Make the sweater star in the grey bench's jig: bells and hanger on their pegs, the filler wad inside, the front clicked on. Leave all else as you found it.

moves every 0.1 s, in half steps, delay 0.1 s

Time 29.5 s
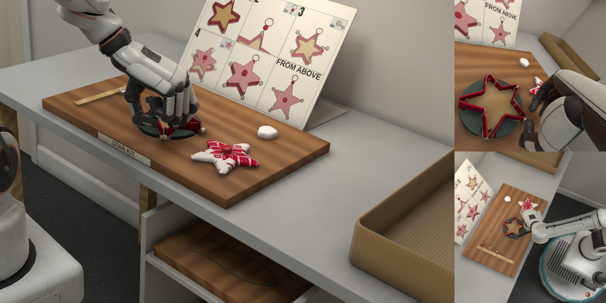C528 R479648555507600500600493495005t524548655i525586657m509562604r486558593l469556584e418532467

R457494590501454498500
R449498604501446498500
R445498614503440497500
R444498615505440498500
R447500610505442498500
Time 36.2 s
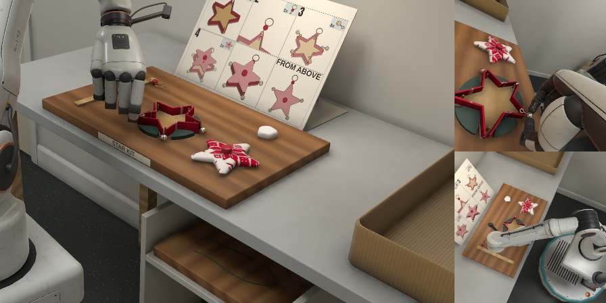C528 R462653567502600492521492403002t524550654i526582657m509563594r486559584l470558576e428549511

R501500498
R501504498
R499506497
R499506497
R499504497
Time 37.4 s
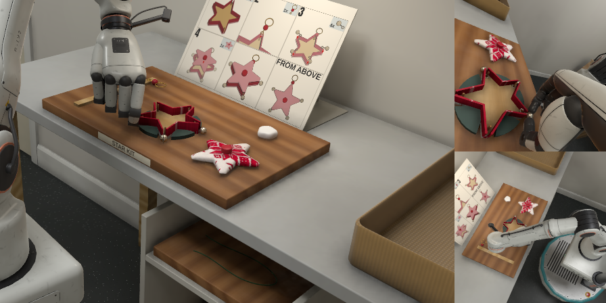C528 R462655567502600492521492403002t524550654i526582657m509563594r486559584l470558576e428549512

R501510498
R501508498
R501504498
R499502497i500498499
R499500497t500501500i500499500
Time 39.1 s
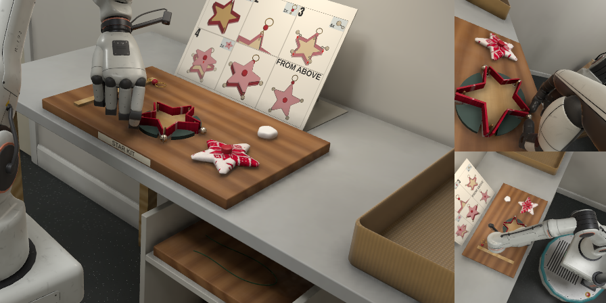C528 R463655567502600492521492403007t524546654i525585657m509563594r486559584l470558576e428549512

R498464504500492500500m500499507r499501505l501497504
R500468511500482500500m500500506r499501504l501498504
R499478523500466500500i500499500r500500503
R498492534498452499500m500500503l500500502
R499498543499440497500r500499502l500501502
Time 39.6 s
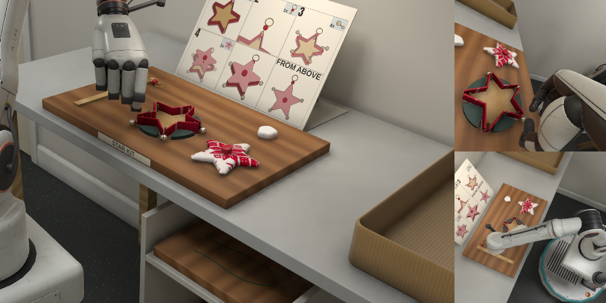C528 R463647571503600493540492409005t524548654i525586656m509562604r486559591l470554582e424547510

R500500552501430498500
R499498558501418498500r500499502l500501502
R499496563501412498500
R499496565503408497500r500499501
R500496567505406498500r500499501
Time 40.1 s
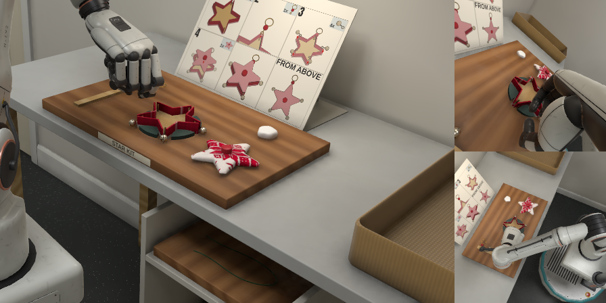C528 R463647588508600495591491460005t524548654i525586656m509561605r486558593l469555585e419543504

R499496565505408498500l501500500
R499496565505408498500
R500496561505414498500
R500496556504422500500
R499500548504432500500
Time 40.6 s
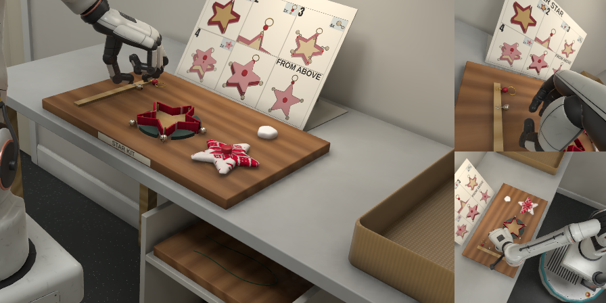C528 R463648606509600502591491541005t524548654i525586656m509561605r486557594l470555585e420538494

R503506538506444501500
R503512528506458501500
R501518518506472501500
R501516507504486502500
R500512500
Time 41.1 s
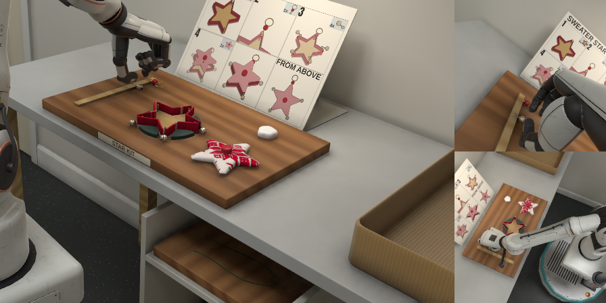C528 R463651615508599507565490575005t524548654i525586656m509561605r486557594l470555585e423539495

R501504498
hold
hold
hold
R499502497503500499500
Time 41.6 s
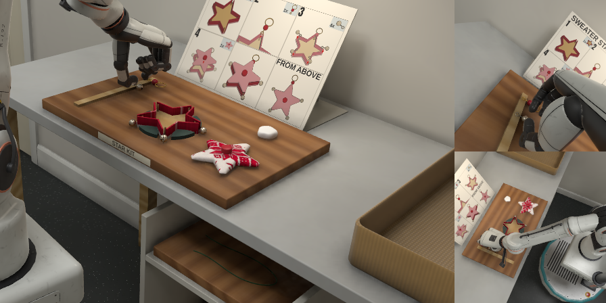C528 R463653615507599507565490575005t524548654i525586656m509561605r486557594l470555585e423539495

R500508496
R500512496503500499500
R500516496
R499516497501500498500
R499514497
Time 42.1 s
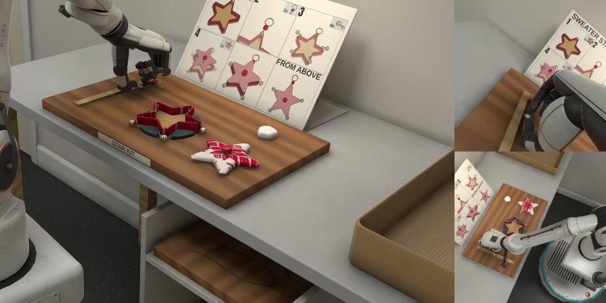C528 R463656615508599509565488575005t524548654i525586656m509561605r486557594l470555585e423539496

R499508497
R499504497t500502500i500497500
R501502498497500503500t500504500i500495500
R501502498492500508500t500504501
Rt500499501i500499500
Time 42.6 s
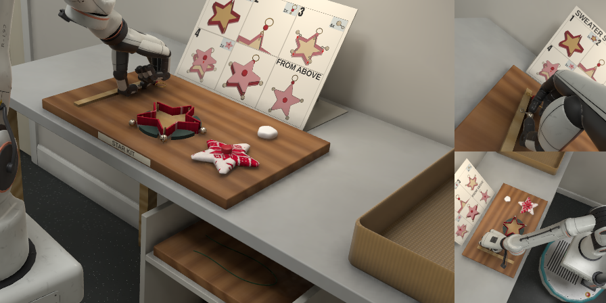C528 R462658615506600506565492575001t524550654i525583657m509561605r486557594l470555585e423540497

Rt501500500i501498499m500500499r500500498l500500499
Rt501501499i501497498m500500496r500500496l501500496
R501500498t501503499m500500495r500500496
Rm500500495r500500496l501501496
Rt500502499m500500495r500500496l501501496
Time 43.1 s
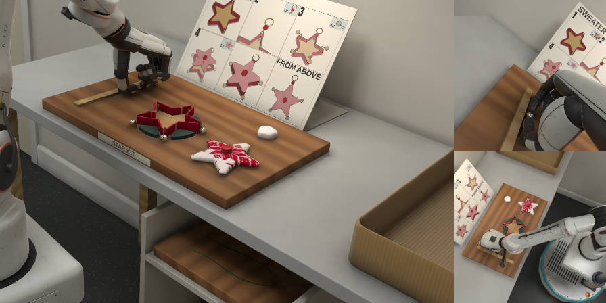C528 R462658615505600505566493575001t524550654i526582656m509561600r486557590l470556581e424540497

R501498498m500500496r500501496
R501490498m500501497r500501497l500501497
R499480497
R499468497500500500500m500501498r500502498
R501460498499504502500
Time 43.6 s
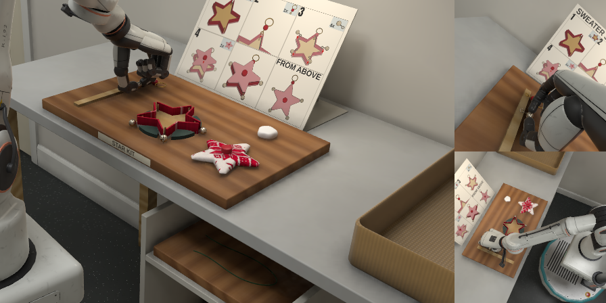C528 R462655615505600505566493575001t524550654i526582656m509563595r486558585l470557577e423539496

R502458494497514503500
R503466493494524504500
R504476491495536507500
R505490487494546508500
R504496485494558508500
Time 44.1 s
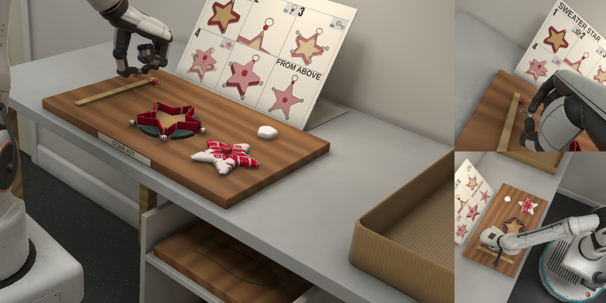C528 R463647613500600501584499555002t524550654i526582656m509563594r486559584l470557576e422539496

R507498483495568507500
R507500479497574503500
R508502477497580501500
R508500475497586501500
R508500475497590501500
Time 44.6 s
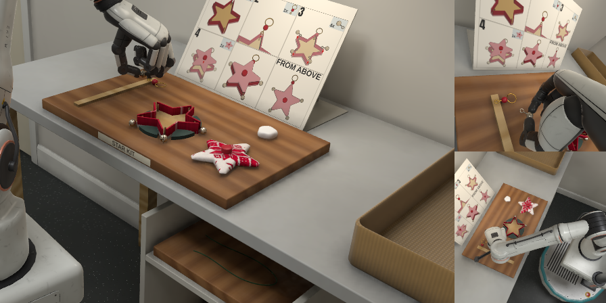C528 R465647608497600502599503485002t524550654i526582656m509563594r486559584l470557576e422546509

R508502475497596501500
R509502473495598502500
R509502473497600503500
R509502473497598501500
R509502473497598501500
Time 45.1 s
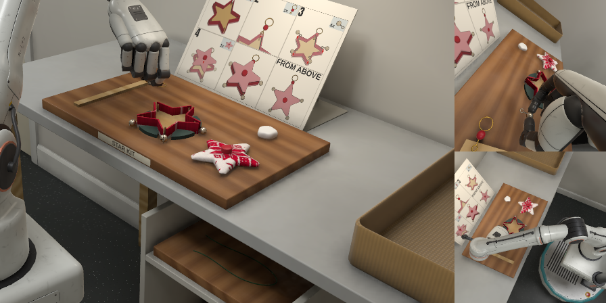C528 R467647601499600504548504412002t524550654i526582656m509563594r486559584l470557576e428561525

R510502472498598504500
R509502473498594504500
R511502474498590504500
R510502476497586503500
R510500476497578503500
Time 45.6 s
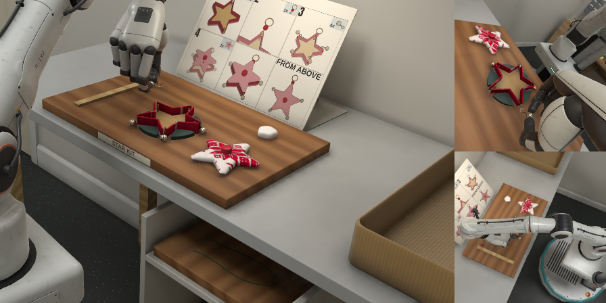C528 R470647595502600502463503407002t524550654i526582656m509563594r486559584l470557576e441570530

R509498480496572505500
R509498480495564507500
R508502482494554508500
R508506486496546509500
R507514490497534507500
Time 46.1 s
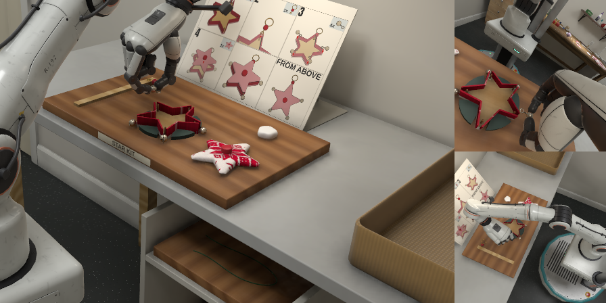C528 R472648591497600497419496442002t524550654i526582656m509563594r486559584l470557576e450570526

R504518491498520506500t501503499i500498500r499500499
R502516494501510503500
R502510496
hold
R501500498500500500500
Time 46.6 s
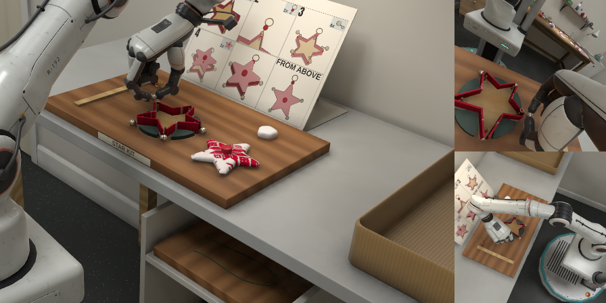C528 R472652590494600497413493450001t525550654i526583657m509563594r486559584l469557576e452570525

R501498498
hold
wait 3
R500498496
hold
R499496497
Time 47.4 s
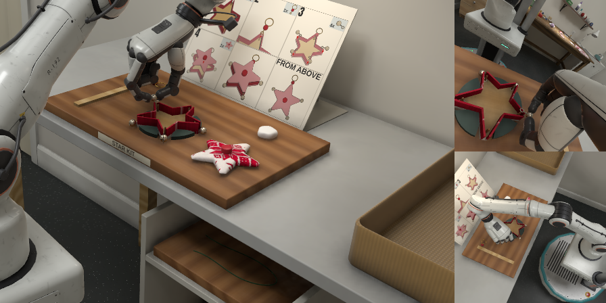C528 R472652590494600496413493450001t525550654i526583657m509563594r486559584l469557576e452570525

hold
hold
R500502500
R500504500
R500506500
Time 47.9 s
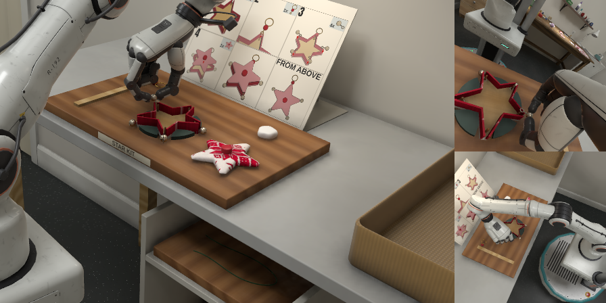C528 R472652590494600496413493451001t525550654i526583657m509563594r486559584l469557576e452571525

R500504500
R499502497
hold
hold
hold
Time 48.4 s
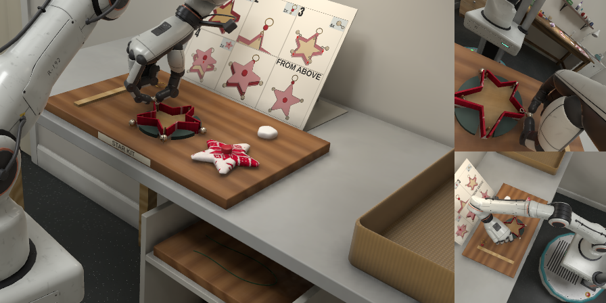C528 R472653590494600496413493450001t525550654i526583657m509563594r486559584l469557576e452571525

R501498498
hold
R499500497
R499500497i500496498
R499500497
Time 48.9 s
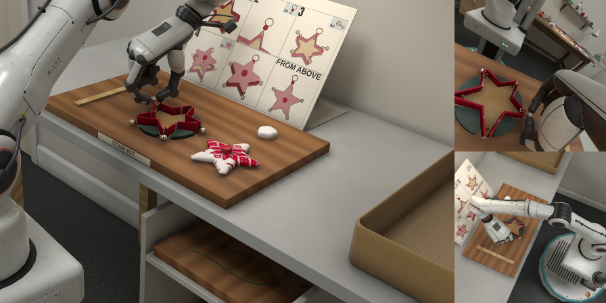C528 R472654590494600496413493451001t525550654i526583657m509563594r486559584l469557576e452571525

R501502498
R501504498
R501506498
R499506497
hold
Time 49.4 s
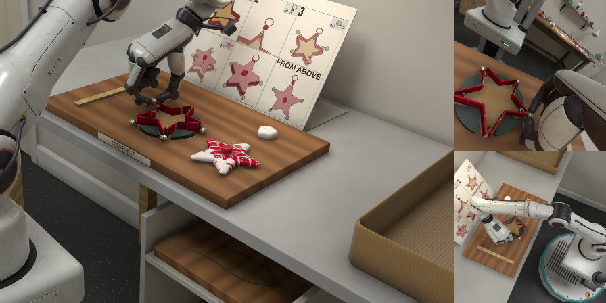C528 R472655590494600496413493451001t525550654i525582657m509563594r486559584l469557576e452572525

hold
hold
R501500498
R502504496
R500508496
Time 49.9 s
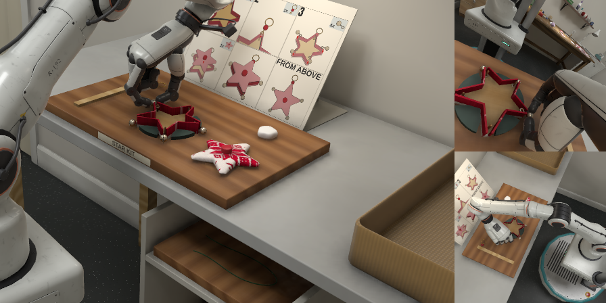C528 R472656590494600496413493451001t525550654i525582657m509563594r486559584l469557576e452572526

R499508497
R501506498
R501504498
R499502497t500501500i500498499
R499500497t500500501i500499500
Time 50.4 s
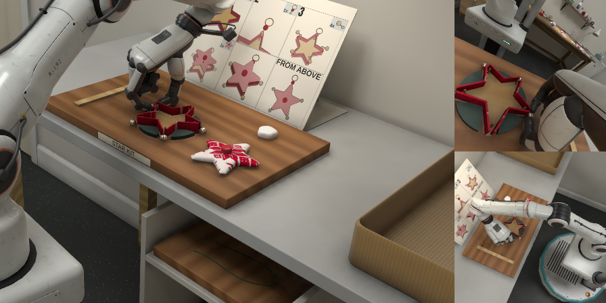C528 R472658590494600496413493450001t525550654i526582657m509563594r486559584l469557576e452572526

Rt500499500i500501500
Rt500498500i500502500
Ri500503500
Rt500498500
hold
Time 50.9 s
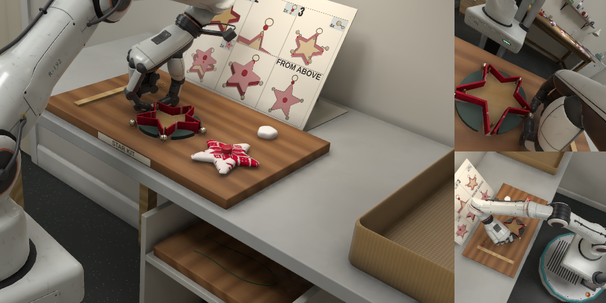C528 R472658590494600496413493450004t525548654i526585657m509563594r486559584l469557576e452572526

hold
Ri499501500
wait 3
R501490498
R499480497
R499468497t500501500m500499504r500499503l500499502
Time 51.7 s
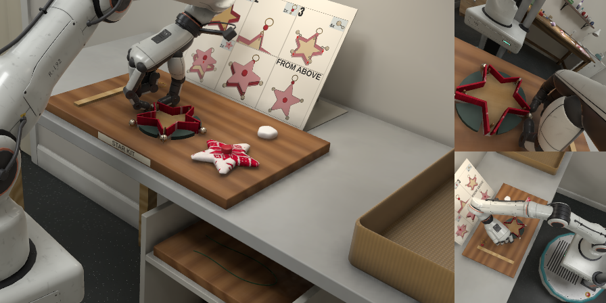C528 R472656590494600496413493451006t524547654i525586657m509563594r486559584l469557576e452572525

R501462498m500499507r500497504l500499505
R500462500501494498500m500500508r500497505l501499506
R497468501504488495500t500500501m500500503r500498504l501499505
R494478504507478490500i500499500m499500503r500500503l501500502
R495488507508466486500m499500503r500500503l501500502
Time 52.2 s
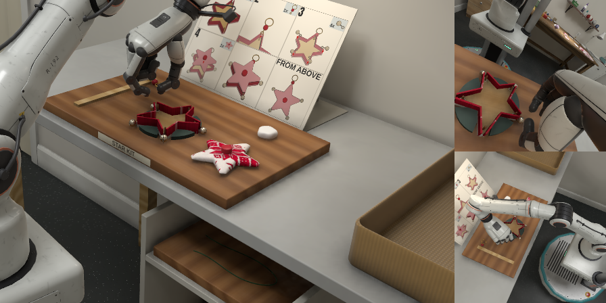C528 R472648591498600500418498442005t525548655i525586657m509562601r486556590l470556583e449568524

R496496509510456487500r500501502
R497500512512446488500m500500503r500501502
R498498514511438489500r500501502l500500501
R498498519508432492500
R500498522504424495500
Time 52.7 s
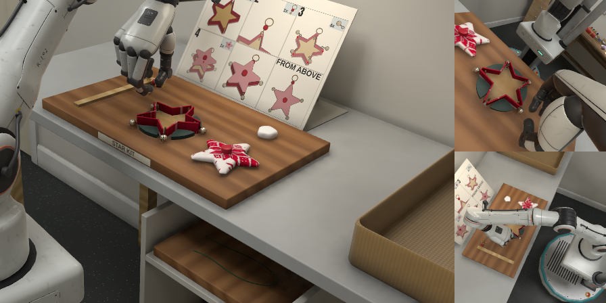C528 R472647596505599511460512409005t525547655i525586657m509561605r486557593l470556585e441565525

R500500526503418497500
R502498527501414498500m500501500
R501498529499408497500
R500498530499406497500
R501498533501406498500
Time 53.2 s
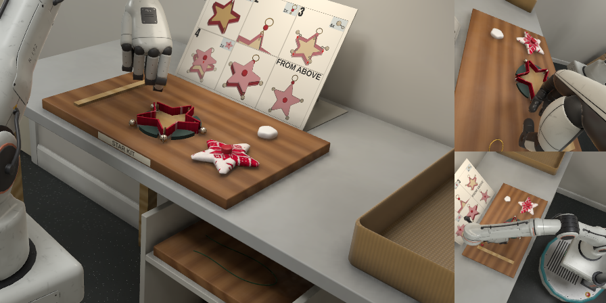C528 R472648605494599512540513410005t525547655i525586657m509562605r486557594l470556585e432562526

R501496533503404499500
R502496531503406497500
R499496532503406497500
R499496532503408497500
R500496530503410499500
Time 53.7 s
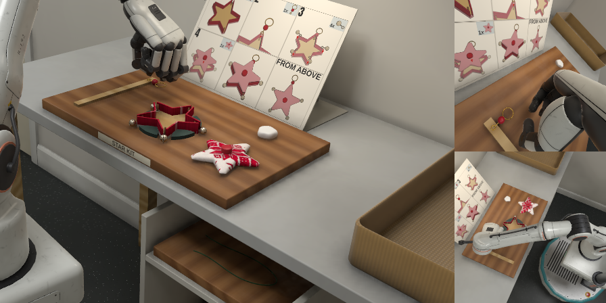C528 R471648614486599502596514476005t525547655i525586657m509562605r486557594l470556585e427553517

R499496528503416497500
R500496526506422496500
R498496525508428492500
R498496521509436489500
R496496515512442488500
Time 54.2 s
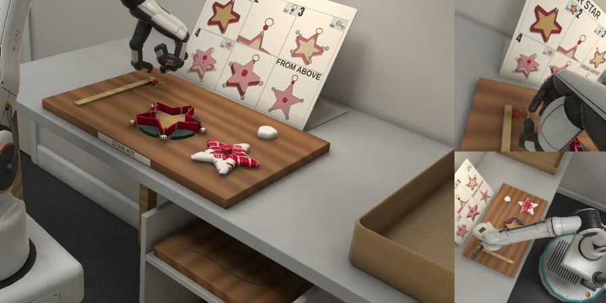C528 R471648621493600494588509548005t525547655i525586657m509562605r486557594l470556585e427547509

R497500512514450487500
R499506508514462487500
R498516506513472490500
R499520502511482494500
R500518500507492499500
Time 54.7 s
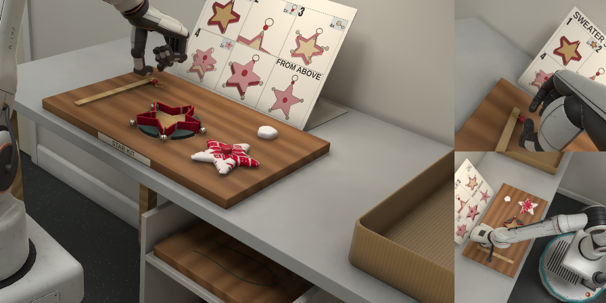C528 R471651624504600503566495575005t525547655i525586657m509562605r486557594l470556585e427543503

R501510498
R501504498502500501500
hold
hold
R502502496
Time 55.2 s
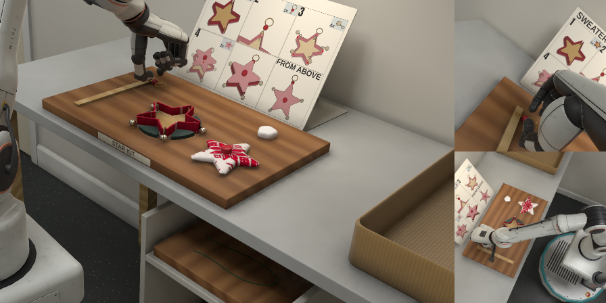C528 R471653625504600504565494576005t525547655i525586657m509562605r486557594l470556585e427544503

R502506496
R501512498
R499516497
R499516497
R501512498
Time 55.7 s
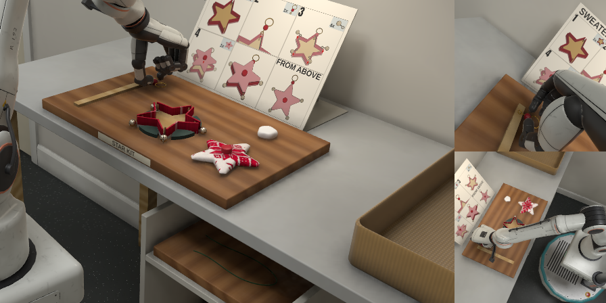C528 R471656625504600505565494576005t525547655i525586657m509562605r486557594l470556585e428544505

R501510498
R499506497
R499502497
hold
hold
Rt500504500i501495500
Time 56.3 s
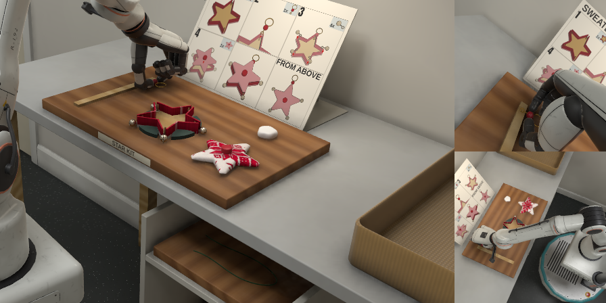C528 R471658625504600505565494575005t524548654i525586657m509562605r486557594l470556585e428545506

hold
Rt500504500i501495500
Rt500500499i500499499
Rt500501499i500497498m500500496r500501496l501500497
Rr500500496
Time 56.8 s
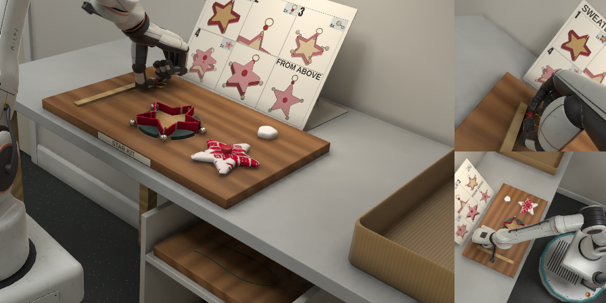C528 R471658625504600505565494575001t524550654i526583657m509562604r486557593l470556584e428545506

Rt500503499m500500495r500500496l501501496
Rm500500495r500500496l501501496
hold
Rm500500496r500501496l500500497
Rm500501497l500501497
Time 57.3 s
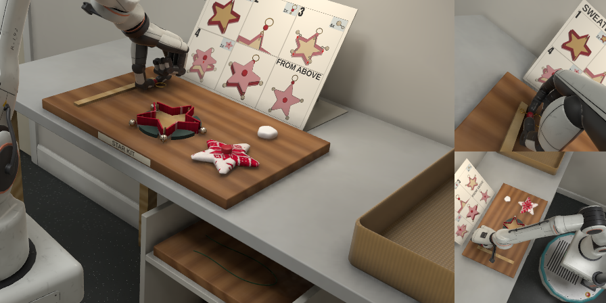C528 R471658625504600505565494575001t524550654i526582656m509562597r486557587l470557578e428545506

R501494498
R501486498r499502498
R502472496500498500500
R502460494497496503500
R508462491491490507500
